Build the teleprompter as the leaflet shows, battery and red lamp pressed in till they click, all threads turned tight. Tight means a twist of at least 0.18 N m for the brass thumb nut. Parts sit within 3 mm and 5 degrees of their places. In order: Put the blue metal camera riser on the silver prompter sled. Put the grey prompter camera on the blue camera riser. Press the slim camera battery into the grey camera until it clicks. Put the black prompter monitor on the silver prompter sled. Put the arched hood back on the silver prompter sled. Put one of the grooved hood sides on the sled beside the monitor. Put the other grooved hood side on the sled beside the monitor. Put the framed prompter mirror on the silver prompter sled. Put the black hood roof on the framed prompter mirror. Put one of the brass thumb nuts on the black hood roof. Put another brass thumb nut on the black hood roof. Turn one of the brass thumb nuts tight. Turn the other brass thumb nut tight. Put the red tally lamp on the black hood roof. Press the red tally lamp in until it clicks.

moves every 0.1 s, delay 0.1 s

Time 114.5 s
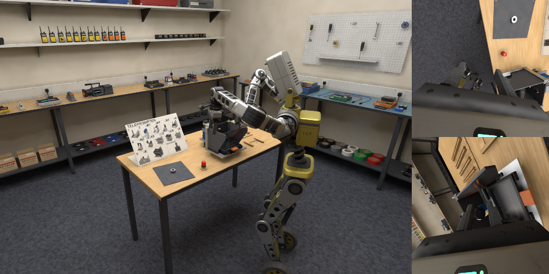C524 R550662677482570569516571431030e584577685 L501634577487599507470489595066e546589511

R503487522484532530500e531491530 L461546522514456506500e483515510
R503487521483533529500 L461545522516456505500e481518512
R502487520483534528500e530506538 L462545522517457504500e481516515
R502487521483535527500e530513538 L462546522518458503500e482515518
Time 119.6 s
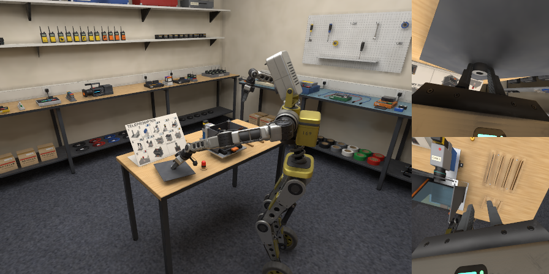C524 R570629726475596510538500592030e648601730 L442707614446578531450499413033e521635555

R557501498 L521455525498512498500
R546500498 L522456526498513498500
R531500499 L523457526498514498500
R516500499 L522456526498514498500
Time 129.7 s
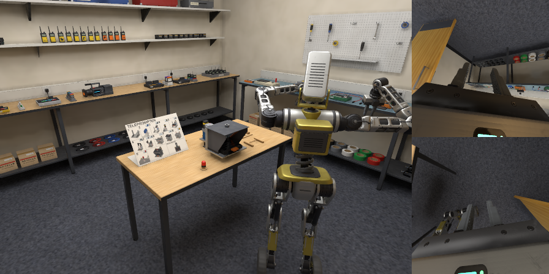C524 R753629635505596526598500479030e769622568 L696639688564577495508500600049e590605678

B494500456
B495500462
L499500501 B496500468
B497500475
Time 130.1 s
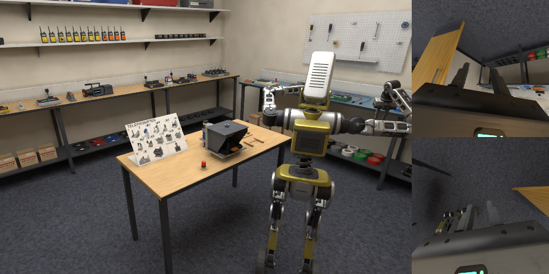C524 R759630616509596525594500466030e765622548 L709639677562577486522500598049e603605681

B497500481
R500500501 B498500488
L499500500 B499500494
B504500495
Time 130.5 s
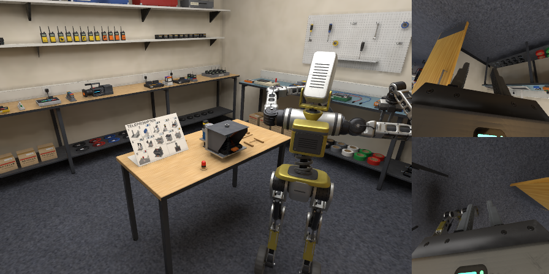C524 R760629608510596524592500460030e763622539 L715639672561577482528500596049e609605682

B512500489
R500500501 B523500479
B533499470
R501501501 B542499461
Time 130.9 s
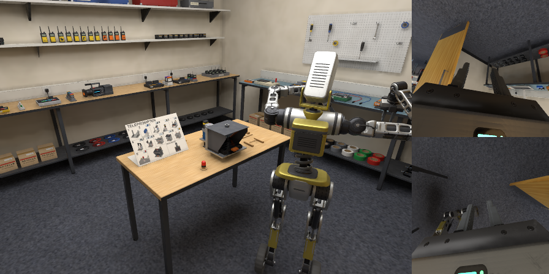C524 R763629608511596524590500457030e763622539 L719639673561577480531500595049e614605687

B549498454
L501500500 B556497448
R501500500 B561497443
L502501500 B564497439
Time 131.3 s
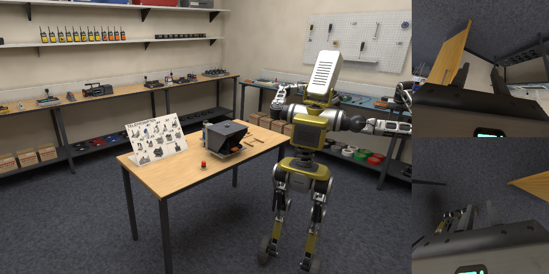C524 R776629610515596522583500445030e767622541 L741639680558577472544500590049e639605708

B566496438
R500500499 B567496437
B566496438
B563496441
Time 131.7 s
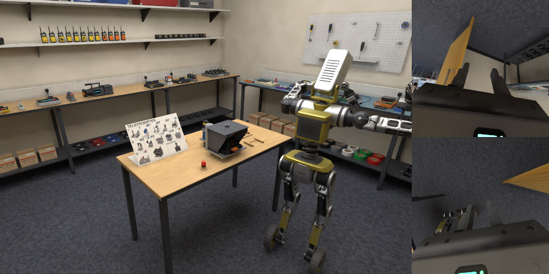C524 R793629608518596519572500430030e772622543 L773639684551577462560500580049e678605730

B559497445
B553497450
B546498456
B538499464
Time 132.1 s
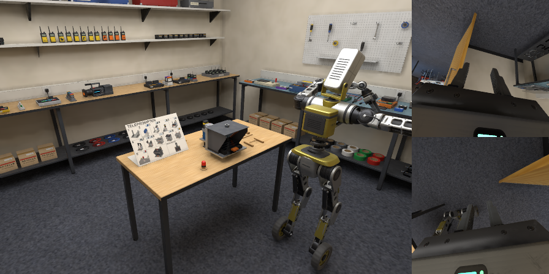C524 R809629604521597516559500419030e776622544 L802639682544577453573500569049e716605744

R499500500 B529499472
B519500482
L499499500 B509500491
R499499501 L498499501500499500500
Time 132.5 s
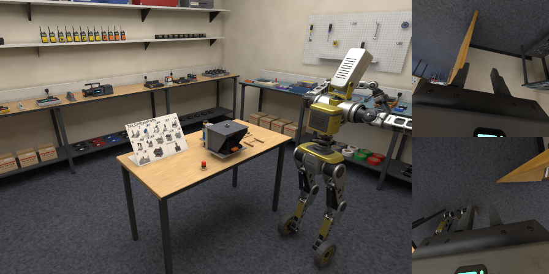C524 R817630601522597514551500414030e779622543 L817639679539577450579500562049e736605749

hold
R500500500
hold
hold
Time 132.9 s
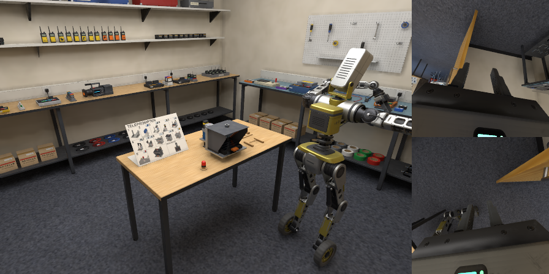C524 R817629601523597513551500414030e779621543 L817639679540577450578500562049e737605749

hold
B500500501
B503500504
B508500508
B514500514
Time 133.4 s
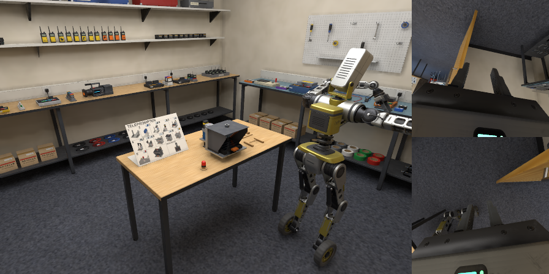C524 R817629602523596514551500414030e780621544 L817639680540577450578500563049e737605749

B519500520
B524501525
L500500501 B529501530
R501500502 B534501535
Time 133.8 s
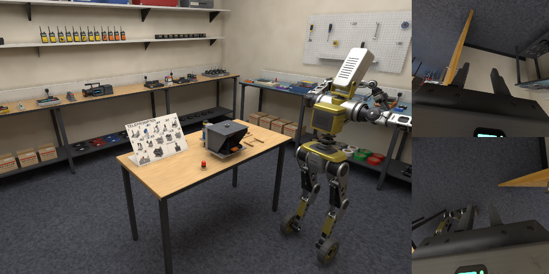C524 R826629613522596515556500417030e792621553 L821639691543577453574500567049e737605755

B538501540
B542502544
B546502549
B551502553
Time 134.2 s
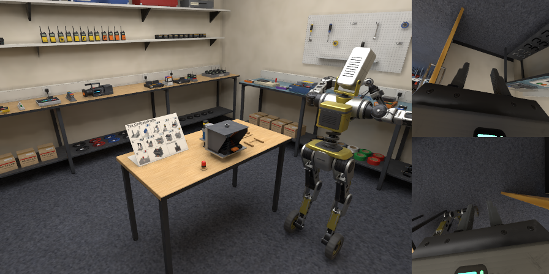C524 R843629637520596517566500424030e816621574 L829639714548577458566500575049e738605769

B554503557
L500501501 B558504561
B561504564
B563504567
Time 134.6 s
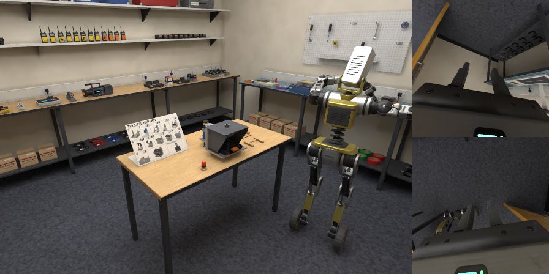C524 R862630676516597520578500437030e846621609 L835639749555577467552500586049e735605787

B565504569
B568504572
B570504574
B572505575
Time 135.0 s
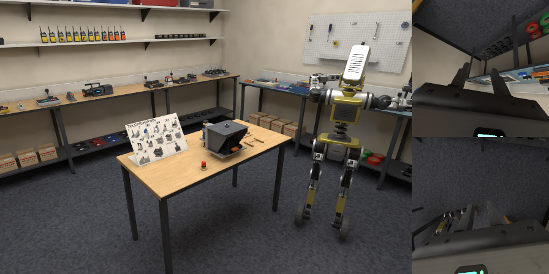C524 R876629727512597523589500455030e874621658 L833639792560577479533500595049e728605809

R499500501 B573505576
B573506578
L499500501 B574506578
B574505578
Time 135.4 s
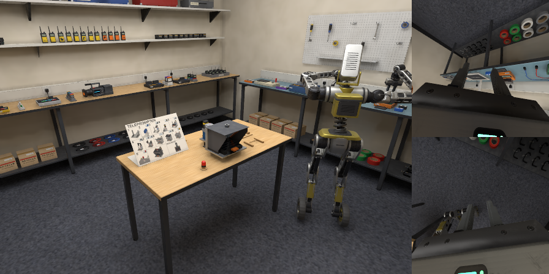C524 R878630785506597525597500477030e893621718 L821639839564577494510500600049e715605830

B573505578
B573505577
B572505575
B570505574
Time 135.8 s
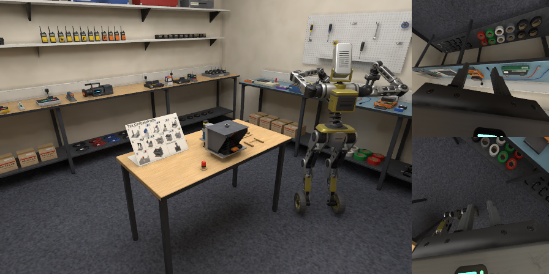C524 R866630843500597526600500500030e896621781 L798639882563577509486500599049e697605849

B568505573
B567504571
B564504568
B561504564
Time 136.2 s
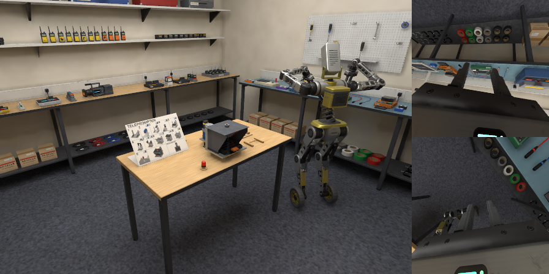C524 R842630893494597525597500522030e886621840 L768639917560577523464500593049e677605862

B558503561
L500499499 B555502558
B552502555
R501499499 B548502550
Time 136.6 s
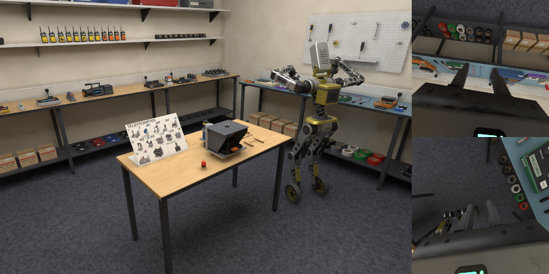C524 R814630931489597524591500540030e867621887 L737639940555577533447500585049e658605869

B543502546
L501500499 B539502541
R501500499 B535501536
L501500500 B530501531
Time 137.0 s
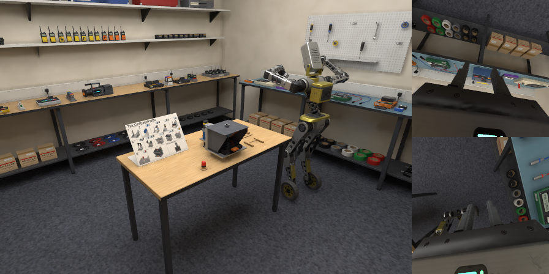C524 R789629956486597522585500553030e847621919 L710639954549577541436500577049e643605872

B525501527
B520500522
B515500516
R502500500 B510500510
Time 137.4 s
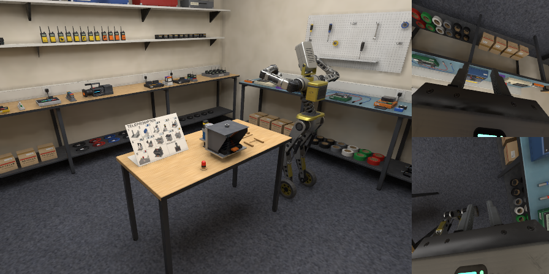C524 R772629968484597521580500560030e834621937 L694639960546577545430500571049e634605873

hold
hold
hold
L501500500
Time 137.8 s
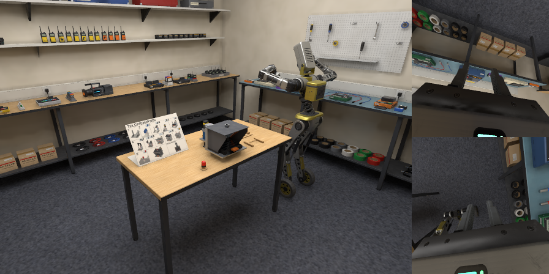C524 R769629971484597521579500561030e831621941 L691639961545577546428500570049e632605873

hold
hold
hold
hold
B503500501
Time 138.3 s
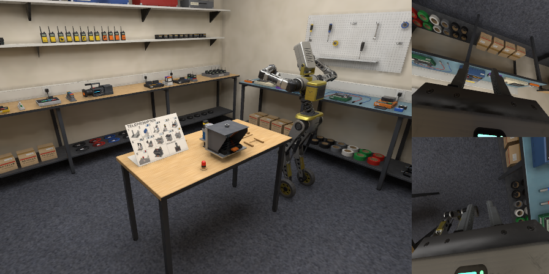C524 R769629971484596521579500561030e831621940 L691639961545577546428500570049e632605873

B508500503
B514500506
B519500508
B524500510
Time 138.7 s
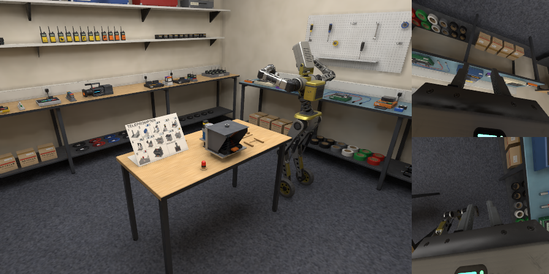C524 R765629975483596520578500562030e828621944 L687639963544577546427500569049e630605874

B529500511
B533501513
B538501515
B542501517
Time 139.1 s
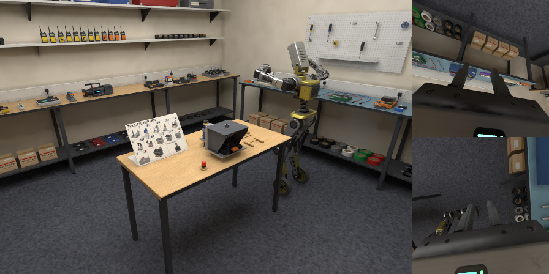C524 R752629986483596520576500565030e817621956 L675639972542577548425500566049e622605880

B546501519
B550501521
R499500500 L499500500 B554501522
B558501523
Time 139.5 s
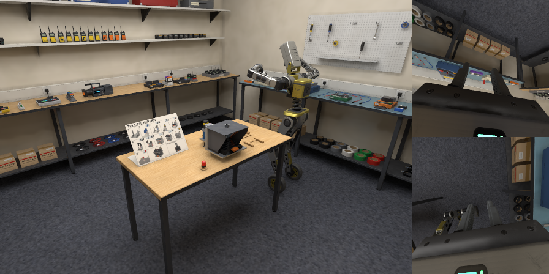C524 R730629999482596519572500570030e798621976 L654639984539577550421500561049e607605889

B561501524
B563501526
B565502527
B568502527
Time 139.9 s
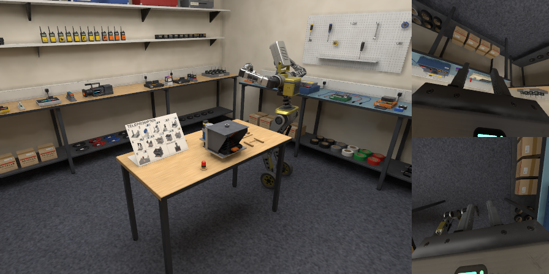C524 R701629999480597517566500575030e771621999 L627639998535577553417500555049e587605899

B570502528
B572502529
B573502530
B573502530
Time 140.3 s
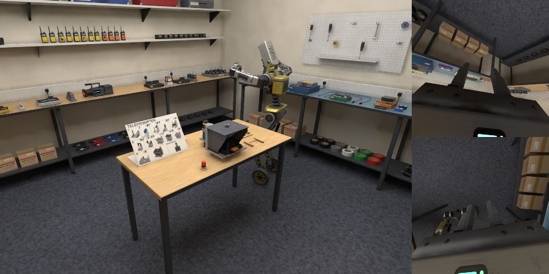C524 R666629999479597515560500580030e738621999 L594639999531577556412500548049e564605909

B574502530
B574502530
B574502530
B573502529
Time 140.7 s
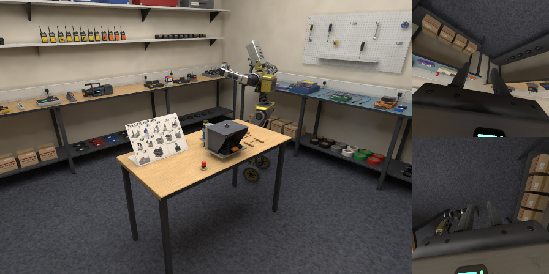C524 R627630999478597513552500586030e701621999 L558639999525577559408500540049e538605918

B572502529
B570502529
B569501528
B567501527
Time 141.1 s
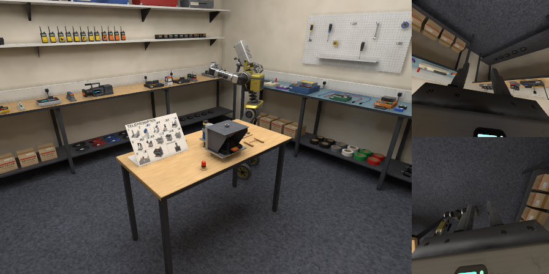C524 R588629999477597511544500590030e662621999 L523639999520577561405500531049e512605924

B565502526
B562502525
B559501524
B555501522
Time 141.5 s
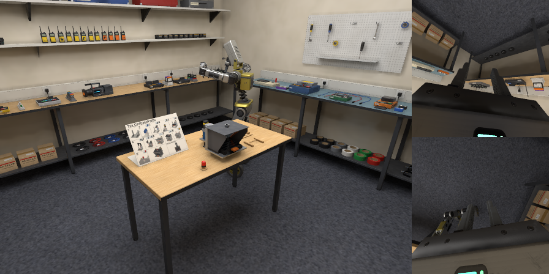C524 R553629999476597510537500593030e626621999 L491639999515577562403500524049e488605927

B552501521
B548501520
B544501518
L501500500 B540500516
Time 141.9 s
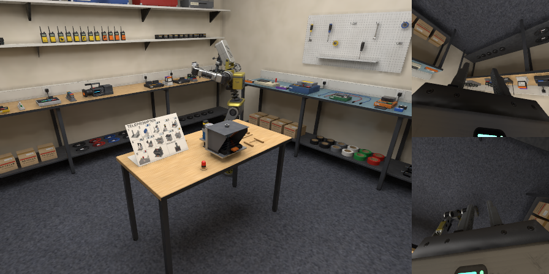C524 R524629999475597508531500595030e596621999 L466639999511577563402500517049e468605929

B535500514
B531500512
B526501511
B521500509
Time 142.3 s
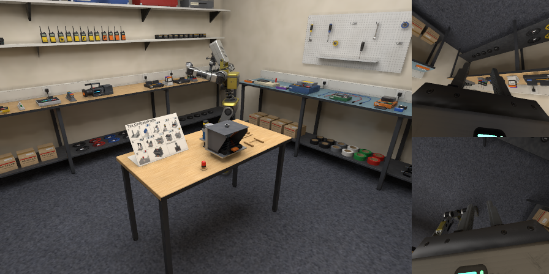C524 R505629999475597507527500596030e575621999 L449639999509577563401500513049e455605929

B516500506
B511500504
B505500502
hold
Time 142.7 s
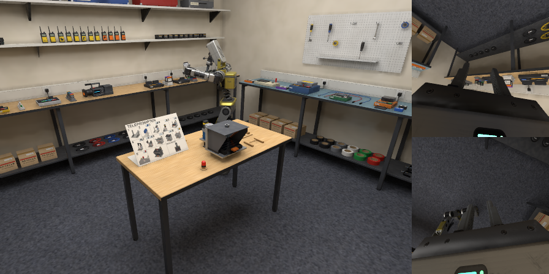C524 R497630999475597506525500597030e565621999 L442639999508577563401500512049e449605929

hold
hold
hold
hold
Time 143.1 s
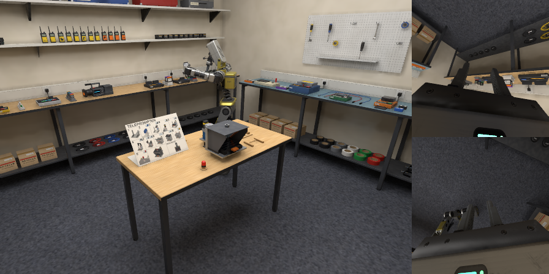C524 R497629999475597506525500597030e565621999 L442639999508577564401500512049e449605929

B500500506
B500500517
B501500530
R499500499 L499500499 B501500541
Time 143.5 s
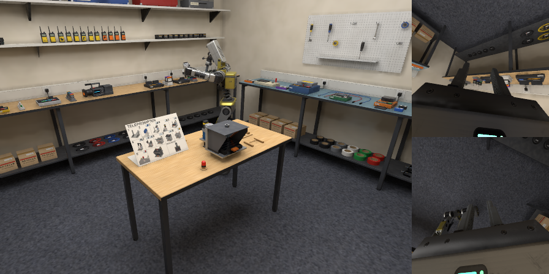C524 R493629999474596506522500598030e562621999 L440639999505577564400500508049e450605927

L499500499 B501500551
R499500499 B501500560
L500500499 B502500567
B502500572
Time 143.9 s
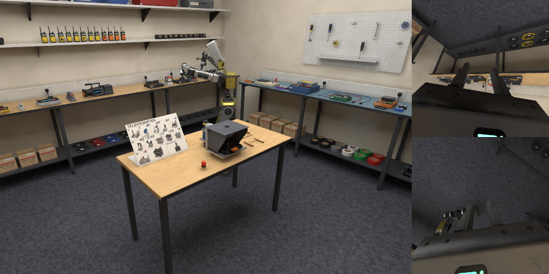C524 R475629999474597501506500600030e542621999 L431639999495577564400500492049e457605912

B502500575
B502500576
B502500575
B502500573
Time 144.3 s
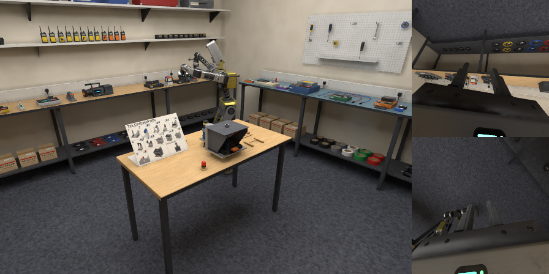C524 R452629999474597495483500598030e512621999 L425639985481577561405500469049e473605894

B501500568
B501501561
B501501552
B501500543
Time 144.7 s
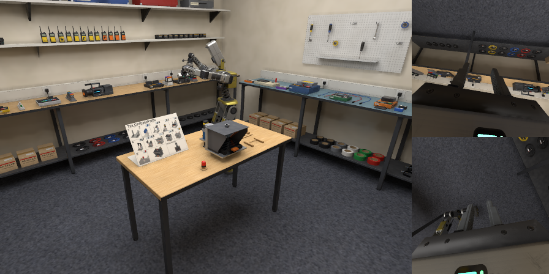C524 R436629999476597490463500593030e485621999 L424639961469577556413500451049e490605880

R500500501 B501499532
B501500520
L500500501 B501500508
R501500501 L500500501 B504500505
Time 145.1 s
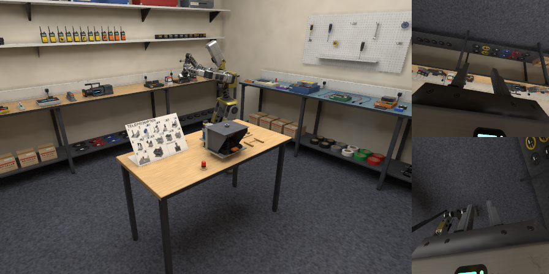C524 R431630999477597488456500590030e473621999 L425639950464577553417500444049e500605875

B511500509
R499500500 B520500517
B529501525
R498500498 B537501532
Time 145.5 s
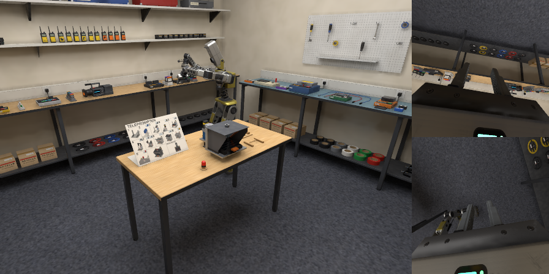C524 R424629999477596487452500588030e466621999 L421639944462577551419500441049e498605872

B543502538
B549502543
B555502548
L500500498 B560503553
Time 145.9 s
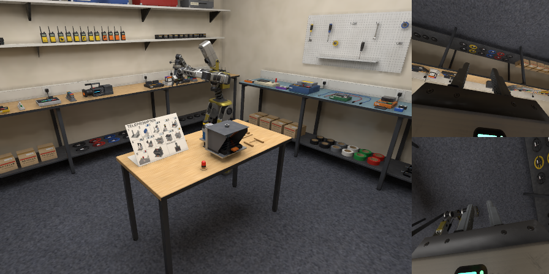C524 R402629997479596485442500582030e439621999 L408639919456577547427500431049e494605858

R499501499 B564503556
B567504558
R500500499 B569504560
B569504562
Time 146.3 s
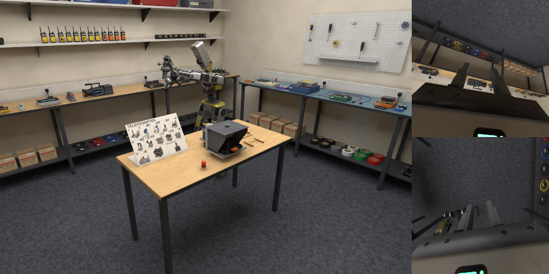C524 R375630957482597481429500570030e402621999 L395639881449577538440500420049e491605837

B569504562
B569504560
B567504558
B563503556
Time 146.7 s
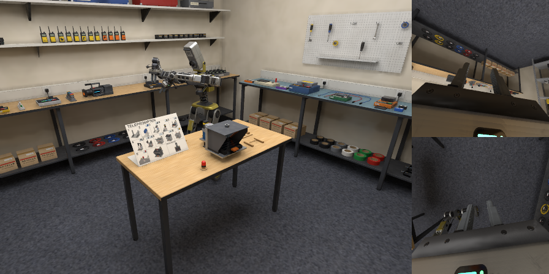C524 R355630909486597478417500556030e368621984 L389639839443577528456500410049e491605813

B559503553
B555502548
B549502543
B542502537
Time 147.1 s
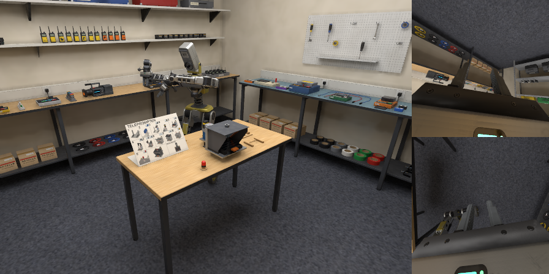C524 R345630867489597476409500542030e346621941 L390639803439577519471500404049e495605793

R501499502 B535501531
L500499502 B528500525
B520500518
R499500502 L499500501 B512500510
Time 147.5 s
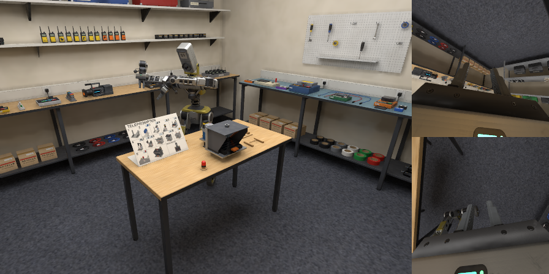C524 R343629843491597476406500534030e336621914 L393639783437577514479500402049e499605781

hold
hold
hold
hold
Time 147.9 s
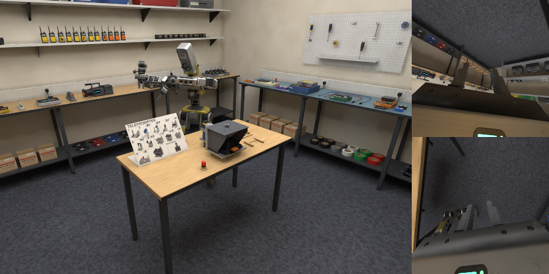C524 R343629841491597475406500533030e335621909 L393639781437577513480500402049e499605779

hold
L511508498504494497495
L524518496509487493500
L539528492514478489500
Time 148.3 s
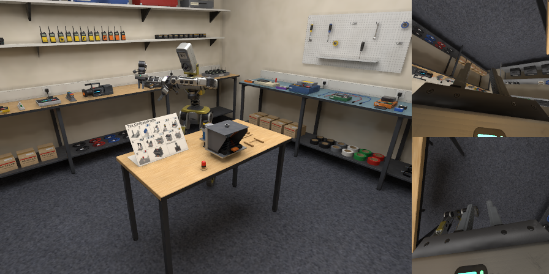C524 R343629841492596475406500533030e335621909 L397642780439578512487505401044e501605779

L549535490518472486500
L554539489518469485500
L555540489517467485500
L554539490516466485500
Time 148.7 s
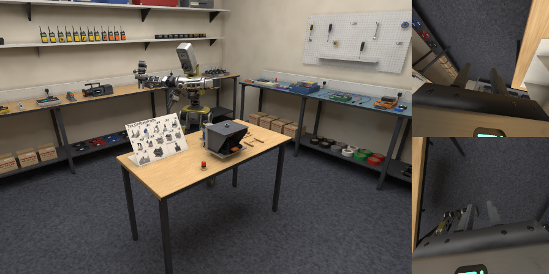C524 R343629841492596475406500533030e335621909 L418657776452587509531527409044e514605778

L554539490514466486500e528498505
L555539489512466486500
L555538489511465486500
L554538490510464486500
